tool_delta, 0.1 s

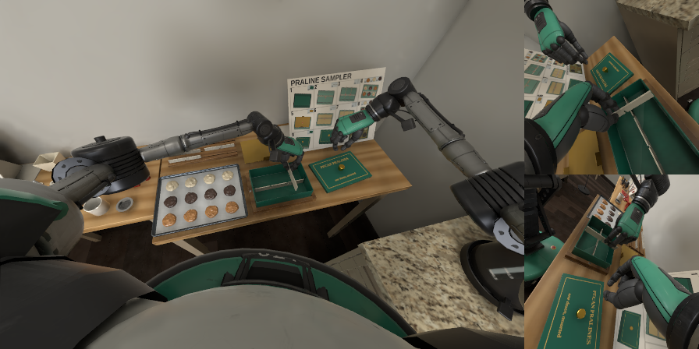R 276 462 427, 0 100 -1, -100 0 -4, 2, tips 15 34 124, 16 59 125, 6 43 74, -10 40 66, -22 39 60. L 99 508 376, 1 100 -4, -98 0 -22, 0, tips 15 -40 124, 24 -53 125, 6 -53 125, -10 -42 56, -22 -42 51. Base. Head 8 56. Camera 610, 0 83 56, 100 0 0

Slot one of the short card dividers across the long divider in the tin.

R500500500500500500501t500499500i500500500m500500500r500501500l500500500 L501503502505501499500t502484494i498508497m499508496r500500500l500500500 B500500500
